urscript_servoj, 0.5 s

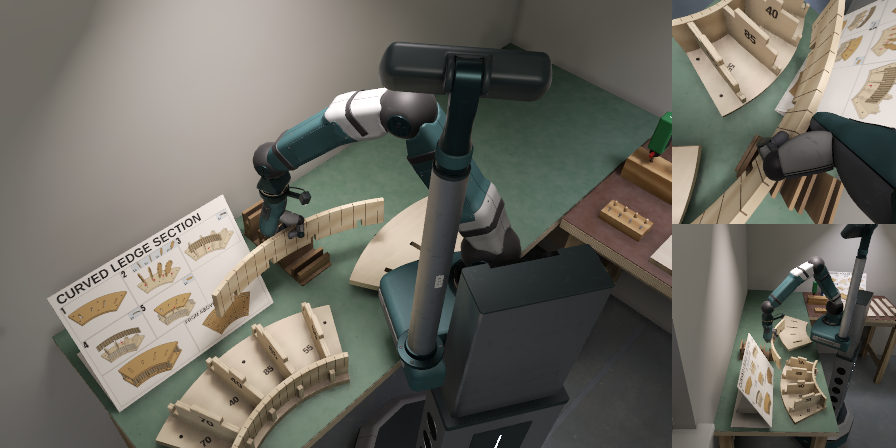R joints -53 28 106 46 -55, 341 342 158, 19 -57 -80, -24 76 -60, 0, tips 44 45 78, 20 35 76, 6 36 72. Torso joints 697. Base. Camera -665 476 1322, 65 -15 -75, -23 -97 0
servoj([-0.9259, 0.4884, 1.8511, 0.7968, -0.9591])
rq_move(255)
set_thumb([0.044, 0.045, 0.078])
set_index([0.020, 0.035, 0.076])
set_middle([0.006, 0.036, 0.072])
set_torso([0.697])
set_base([0.000, 0.000, 0.0000])

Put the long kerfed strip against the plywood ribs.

servoj([-1.1682, 0.6408, 1.6332, 0.8634, -0.7031])
set_thumb([0.039, 0.047, 0.076])
set_index([0.020, 0.035, 0.074])
set_middle([0.005, 0.036, 0.072])
set_base([0.000, 0.000, -0.0004])
